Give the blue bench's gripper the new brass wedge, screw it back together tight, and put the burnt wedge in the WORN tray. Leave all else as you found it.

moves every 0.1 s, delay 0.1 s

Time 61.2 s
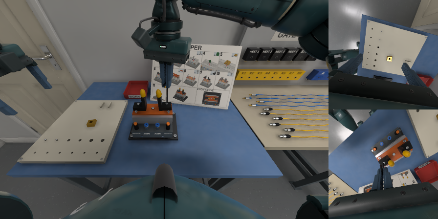C543 R502545327502600501401501516004e572505304 L404548315500600500500500600110e369518253 E500543

R504505501499441500500e504512505
R503505502499440499500e503511504
R503505503500444499500e502512504
R502505502500465500500
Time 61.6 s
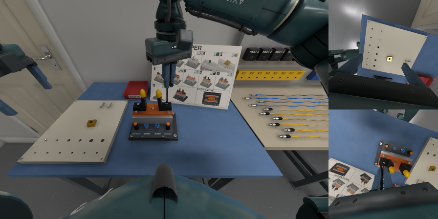C543 R504545327501600502424502435004e573510305 L404548315500600500500500600110e369519253 E500543

hold
hold
hold
R498499499499522500500e498493498
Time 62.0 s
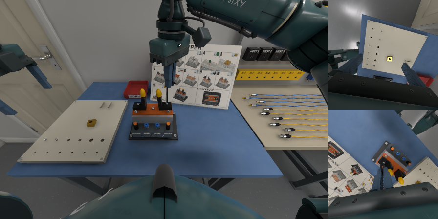C543 R504545327500600502439501421004e573510305 L404548315500600500500500600110e369518253 E500543

R497493497499545500500e497477491
R495491490499554500500e497473488
R493492483500555500500e496478490
R487495481500555500500e491481491
